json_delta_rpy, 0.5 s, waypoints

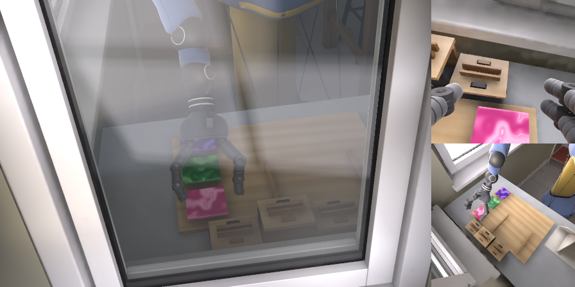R 726 -971 112, 58 -41 -70, -49 -86 10, 105, tips 0 -65 177, 15 63 178, -15 63 179. Base. Camera 1498 -1491 957, -64 46 -61, 63 77 -9

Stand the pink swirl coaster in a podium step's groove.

{"arm": {"position": {"x": -15.0, "y": -9.9, "z": -37.7}, "rotation": {"roll": 0.3, "pitch": -0.3, "yaw": 0.6}, "thumb": {"thumb_x": 0.0, "thumb_y": 0.7, "thumb_z": 0.0}, "index": {"index_x": 0.0, "index_y": 0.3, "index_z": 0.0}, "middle": {"middle_x": 0.0, "middle_y": 0.3, "middle_z": 0.0}}, "base": {"forward": -0.1, "left": 0.0, "turn_left": 0.0}}
